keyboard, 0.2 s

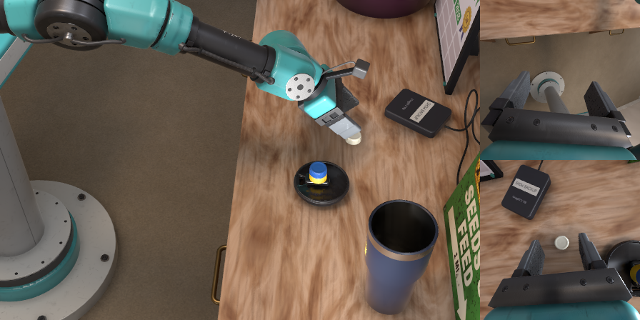R 186 1015 1020, 67 74 -4, -5 0 -100, 60. L -93 814 1327, 19 91 -37, -35 -29 -89, 94. Camera 1837, -1 74 67, 100 2 0

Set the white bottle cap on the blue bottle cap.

-
